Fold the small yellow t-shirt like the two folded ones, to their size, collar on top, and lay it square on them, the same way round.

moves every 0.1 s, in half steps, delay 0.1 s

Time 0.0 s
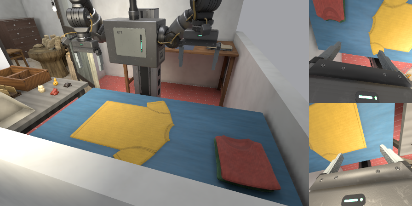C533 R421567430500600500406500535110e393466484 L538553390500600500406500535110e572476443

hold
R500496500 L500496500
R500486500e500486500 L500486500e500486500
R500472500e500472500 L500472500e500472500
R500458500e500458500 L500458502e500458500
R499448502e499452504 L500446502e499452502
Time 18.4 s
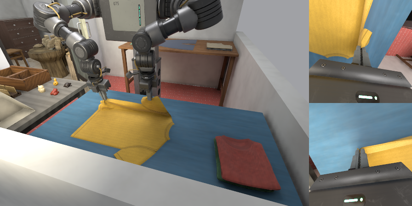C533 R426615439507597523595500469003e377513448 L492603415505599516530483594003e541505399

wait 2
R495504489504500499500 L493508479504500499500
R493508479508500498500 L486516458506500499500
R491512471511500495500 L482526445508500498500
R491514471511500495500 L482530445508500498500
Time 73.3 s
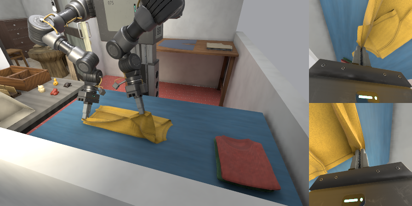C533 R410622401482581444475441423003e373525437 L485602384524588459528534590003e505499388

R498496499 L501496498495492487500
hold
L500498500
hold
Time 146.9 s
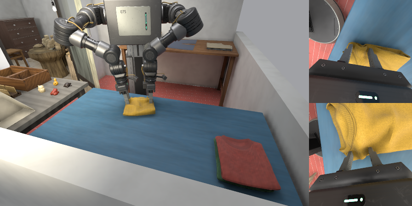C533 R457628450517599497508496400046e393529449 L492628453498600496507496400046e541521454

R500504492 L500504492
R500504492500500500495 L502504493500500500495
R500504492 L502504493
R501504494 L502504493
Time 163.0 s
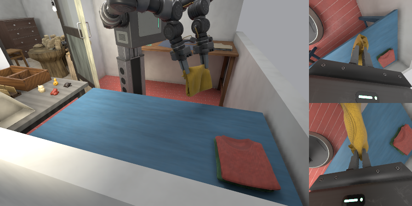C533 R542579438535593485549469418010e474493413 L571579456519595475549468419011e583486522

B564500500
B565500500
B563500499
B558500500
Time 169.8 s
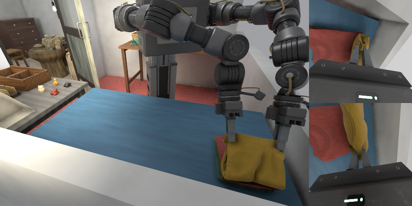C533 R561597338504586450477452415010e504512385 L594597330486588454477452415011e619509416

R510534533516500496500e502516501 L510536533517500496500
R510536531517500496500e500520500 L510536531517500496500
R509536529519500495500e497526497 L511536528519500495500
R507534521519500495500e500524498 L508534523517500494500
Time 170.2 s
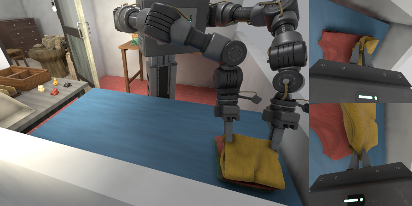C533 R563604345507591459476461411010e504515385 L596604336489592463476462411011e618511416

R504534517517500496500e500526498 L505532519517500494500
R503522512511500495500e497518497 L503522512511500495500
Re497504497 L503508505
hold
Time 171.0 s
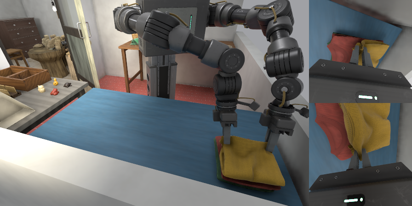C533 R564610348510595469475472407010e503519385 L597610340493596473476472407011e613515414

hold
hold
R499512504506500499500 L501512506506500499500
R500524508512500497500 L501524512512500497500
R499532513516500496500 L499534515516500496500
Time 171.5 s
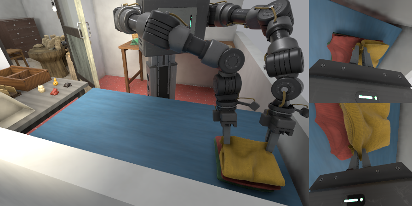C533 R564610349510595470475473407010e503520385 L598610340493596474476473407011e613515414

R499532513516500496500 L499532513516500496500
R500530510514500497500 L500532510514500497500
R502530508512498497500 L502530510514500497500
R502530508512498497500 L504528507511500495500
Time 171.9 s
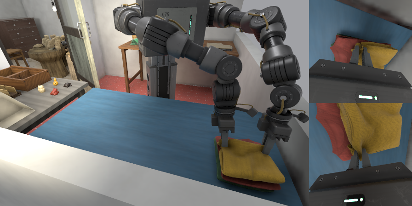C533 R564616350513597478475482405010e503524385 L598616342495598483475482405011e606521412

R502532508512500499500 L504530507511500495500
R501536506512500499500 L503534505510500498500
R501538506 L503536505510500498500
R501538506509498502500
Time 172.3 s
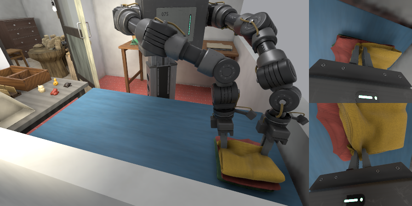C533 R564617351515597483474487404010e503526385 L597618342496599487475487404011e600525411

hold
hold
L506534507
hold
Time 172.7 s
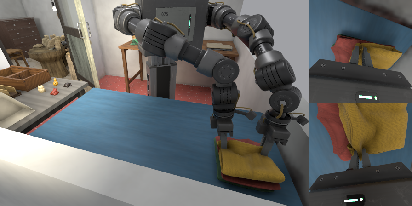C533 R564617351515597483474487404010e503527385 L597618342497599488475488404011e598527411

R501532506 L505530505
R501522506 L505520505
R501516504 L503512505
R501508504 L505506505
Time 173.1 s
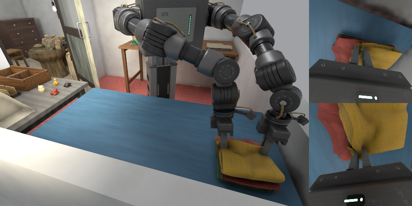C533 R564617351515597484475488404010e503526385 L597618342497599489475488404011e598527411

R501506504 L505502505
hold
hold
R501508506 L502506501
hold
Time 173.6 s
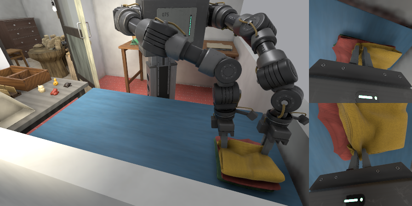C533 R564617351515598485475489404010e503526385 L598617343497599490475490404011e599525411

hold
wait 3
R501506504502498501510 L502504501502500500510
R501506504504500501507 L503504503502500500506
R501506506 L503504503504500499500
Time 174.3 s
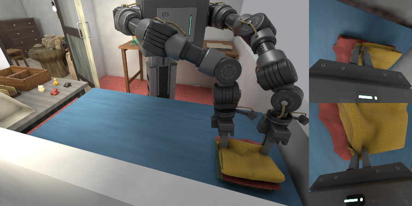C533 R564617351514598486475489404010e503525385 L598617343497600491475490404011e598525411

R501504504504500499500 L503504505504500499504
R502502508504498499504 L501504506504500499500
R502502508506498499509 L502504508504500499509
R502502510 L502504508504500499500
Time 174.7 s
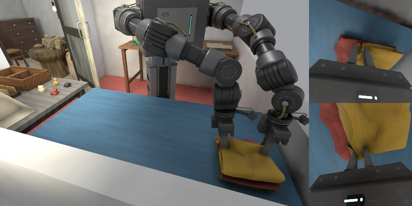C533 R564617352515598488475492403018e503526385 L598617344497600493475492403022e597526411

R502504508504500499509 L502502508504500499505
R501502506504500499500 L502502508504500499500
R501502506504500499505 L501500506504500499505
R502502508504500499500 L501502506
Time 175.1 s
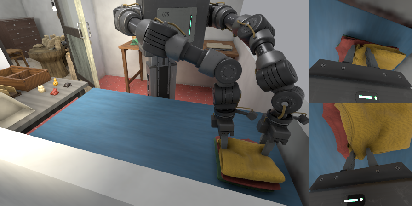C533 R565617353516598490476494403032e503526385 L598617345498600495475494403032e597526411

R502502508 L501502506502500500500
R501502504502500500497
hold
R500502502500500500509
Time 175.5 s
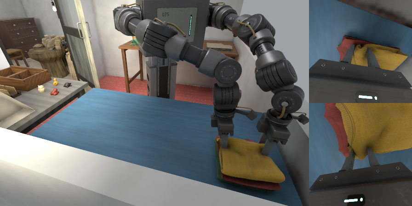C533 R565617354516598492475496403037e502526385 L599617346498600496475496403037e597525411

hold
hold
hold
hold
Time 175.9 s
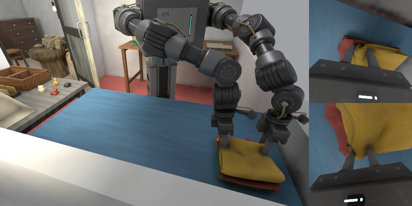C533 R565617354516598492475496403036e502526385 L599617346498600496475496403037e597525411

hold
R500502498502500500507 L500502500500500500507
R500504498502500500514 L500504500500500500514
R499504496 L500504498
R499502496500500500507 L499504496500500500507
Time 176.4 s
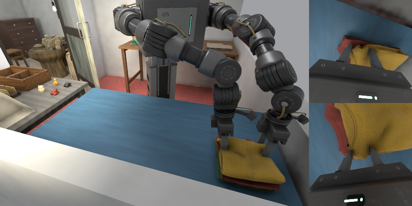C533 R565618354516598493475497403050e502526385 L599618346498600496475496403051e597526411

L499502496
R499500496502500500507 L499502496500500500507
R499500496
R499500496502500501507 L497502497500500500507
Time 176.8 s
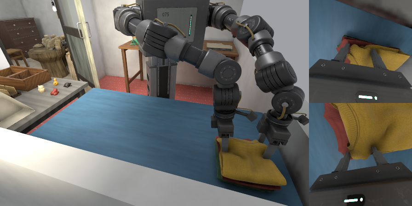C533 R565617354517598493475497403064e503527385 L599618345498600496475496403064e596527411

R499502496
L499502496498500500500
hold
hold
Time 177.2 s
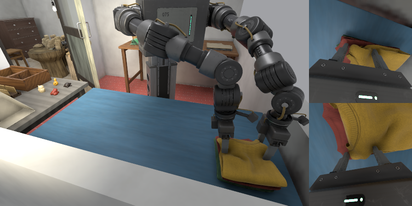C533 R565618353516599494476498403071e504527386 L598618345498600495475495403071e595527411

hold
R500500498
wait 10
R500502500 L500502500
R500504502500500500505 L500504502502500500505
R500506502
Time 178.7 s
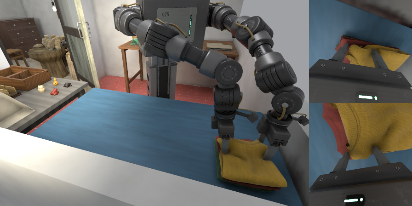C533 R565618353516599494476498403071e504527386 L598618344497600495475495403071e596527411

R500506502500500500508 L500506502502500500511
hold
R500504500500500500508 L500504500500500498508
L500504500
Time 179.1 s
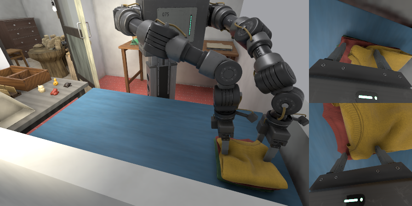C533 R565618353516599493476497403083e504527386 L598618345498600496475495403083e595529411

R500502498502500500509 L500504500502500500509e490510500
Le488514501
R500502498502500500508 L500504500502500500509
Le494508499
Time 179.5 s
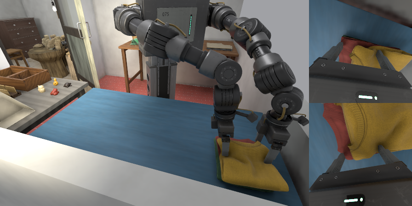C533 R565618353516598494476498403100e504527386 L598618345498600496475495403100e594529411

hold
hold
hold
hold
hold
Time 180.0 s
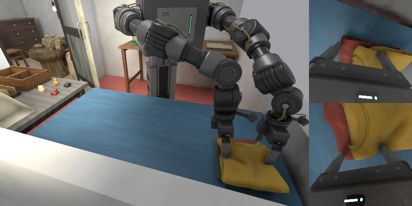C533 R565618354516598494476498403108e504527386 L598619345498600496475495403108e593530411

hold
R500498498
R498492499
R493490498499500494500
R489492497498500490500
R481496496496500484500
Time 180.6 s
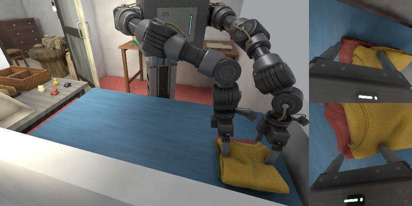C533 R564617353518598493476498403108e502526385 L598619345498600496475495403108e594530411

R479496497495500481497
R475496498495500479500
R474496496494500477495
R472498496494498475500
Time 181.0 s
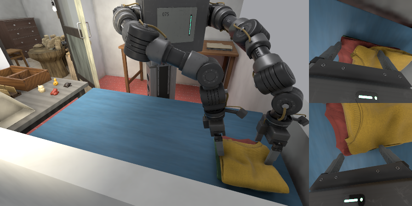C533 R560616353530595490475497403103e487527379 L598619345498600496475495403108e594530411

R472498496493498473500e405514484
R470500497493500473500
R470500497494500475500
R472504496494500477500
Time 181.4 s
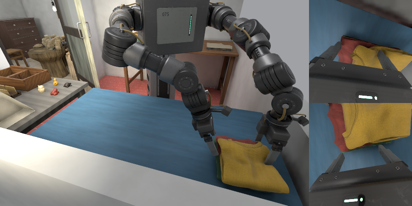C533 R554615352545588486475497403103e470530376 L598619345498600496475495403108e594530411

R477504497495498479497
R481506496494498483500
R483506498496500484500
R489504498498500490500
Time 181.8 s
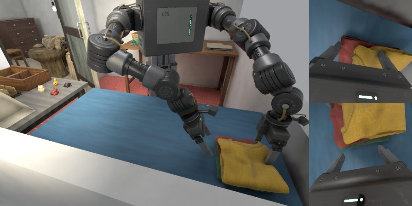C533 R550616352556581483476496403100e456534377 L598619345498600496475495403108e594530411

hold
hold
hold
hold
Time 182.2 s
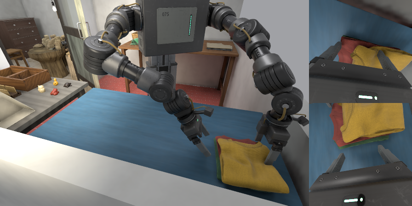C533 R549616352559579482475496403100e452536377 L598619345498600496475495403108e594530411

hold
R507494496501500506493
R515486494503500512485
R521480493504500517500
R521480495507502519485
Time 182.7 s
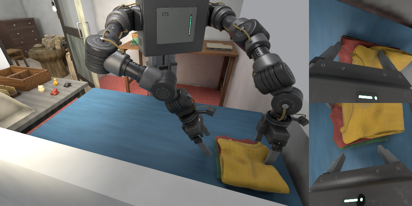C533 R550615351556581483475496403090e455535377 L598619345498600496475495403108e594530411

R523480492507502521500
R524482490507500521490
R525484492508500523500
R525486492508500523491
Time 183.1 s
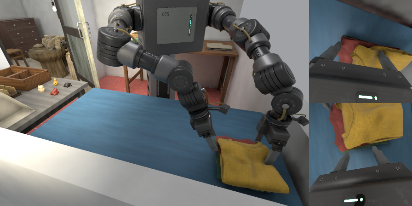C533 R554611350546588486475497403065e467528376 L598619345498600496475495403108e594530411

R525488492506500523500
R524490490506500523492
R523494492506502523500
R523496492507502521494
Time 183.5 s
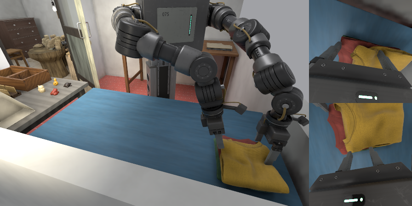C533 R559609349532594490476498403048e483523378 L598619345498600496475495403108e594530411

R519500495507500519500
R517502494504500516500
R511510495
R505518497
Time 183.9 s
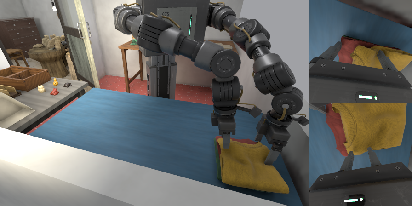C533 R563609347520598494476499403042e500521383 L598619345498600496475495403108e594530411

R500528498
R500530500
R500530500
R500526500
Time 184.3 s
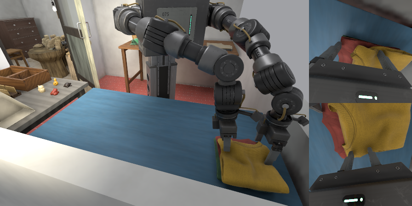C533 R563613347518598494475499403042e503525385 L598619345498600496475495403108e594530411

R500522500
R500518500
R500514498
R500512498
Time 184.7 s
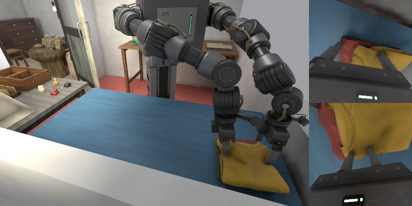C533 R564617347519598494475499403042e504527386 L598619345498600496475495403108e594530411

hold
hold
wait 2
R500508500500500502500
hold
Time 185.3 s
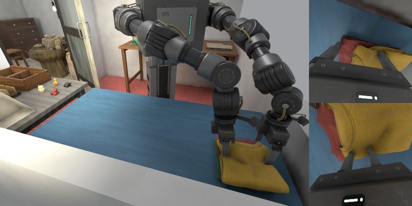C533 R564617347519598494475499403042e504528386 L598619345498600496475495403109e593530411

hold
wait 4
R499506502500500500504
R499506504500500500508
R501508504
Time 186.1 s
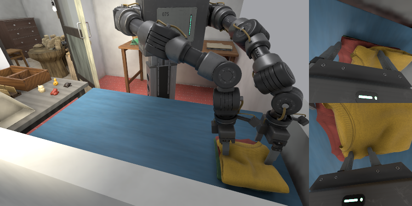C533 R564617347518598494475499403042e505528386 L598619345498600496475495403109e593530411

R501508506500500502510
R501506506
R501506506500500500504
R501506506500500500500
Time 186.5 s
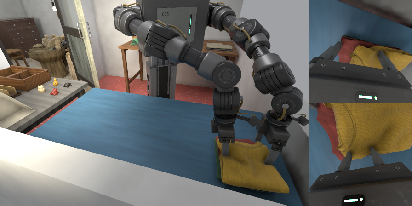C533 R564618348518598494475498403054e504528386 L598619345498600496475495403109e594530411

R501506506500500500505
R502506508
R501504506500500500504
R501504506
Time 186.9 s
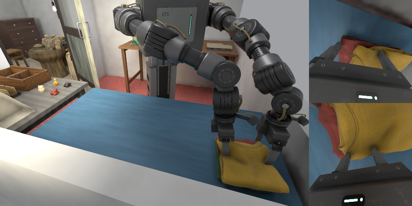C533 R564618349518598493475498403062e503528386 L598619345498600496475495403109e594530411

R501504506
hold
hold
hold
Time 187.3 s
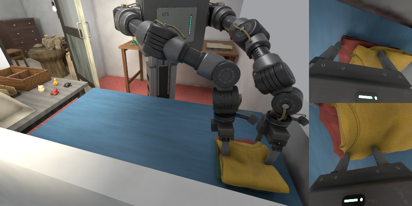C533 R564618350518598493475497403066e503528385 L598619345498600496475495403108e594530411

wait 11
R500496500 L500494502500498500497
R500488500500500500500 L500482502498498500492
R500482500 L502472500
R500478500498500500497 L500466498498500500487
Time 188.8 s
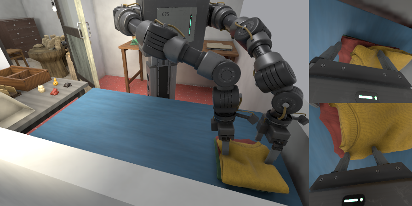C533 R564617350518598493475497403066e502527385 L598617345498600495475495403102e595527411

R500476498499500502500 L499464494496500501500
R499478496499500502490e508478500 L498464492494500501479
R501480496499500502500 L497470488494500501500
R502482491496500501492 L497476486493500504471
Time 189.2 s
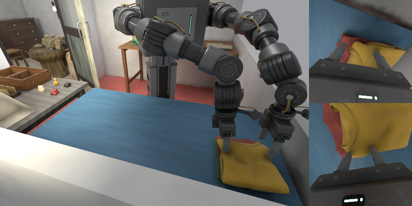C533 R564613350517598492475496403056e502524385 L598611344498600492476492403075e599521411

R502488491496500501500 L496486484493500504500
R500492490495500503494 L496492484492500502480
R502498491495500503500 L495504487492500502500
R502502491495500503500 L497512488492500502500
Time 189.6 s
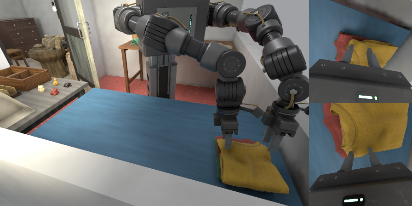C533 R564610348516598489475494403042e503522385 L598608341496599488476487404034e601518411

R501510494 L499520494
R501516498 L500526498
R500522498 L500528500
R500524500 L500528500500500500497
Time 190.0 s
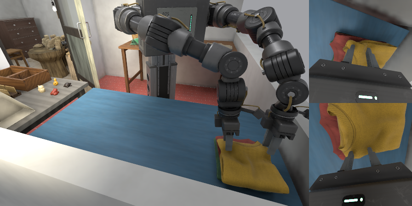C533 R565612347515598487475491403042e505523386 L597611340495599485476484404034e602521411

R498522500 L500526500
R500518500 L498524500
R500516500498500500497 L500518500
R500514500 L500516500
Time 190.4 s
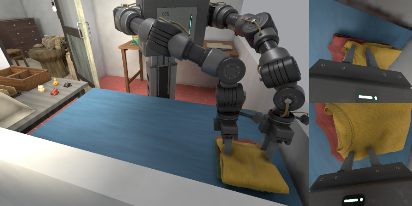C533 R565616346515598487475491403042e506526387 L597616340495599485476484404031e600525411

R500514500500500500500 L500512500e490522500
R500512500 L500510500e492518500
Le494514499
L501510498
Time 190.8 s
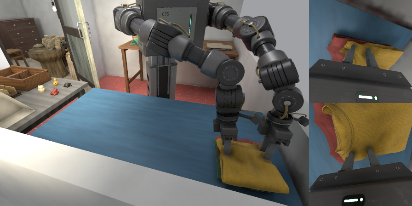C533 R565617347515598487475491404039e507527387 L597617340495599484476484404031e598528411

hold
R498510499500500502503
R498510499500500502503
R500510498500500502503
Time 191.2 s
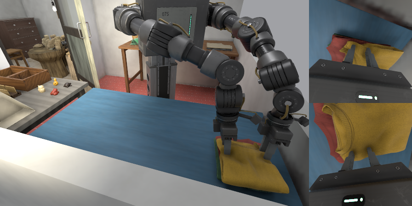C533 R565617347515598487475491404039e507527387 L597617340495599485476484404031e598529411

R500510500
R500510500500500500497
hold
hold
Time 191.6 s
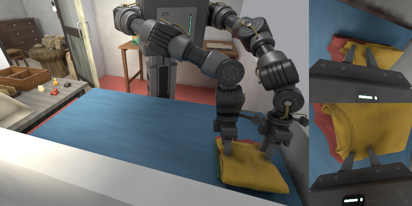C533 R565617346515598487475491404041e507527387 L597617340495599485476484404031e598529411

hold
hold
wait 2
R500510498499500502503
hold
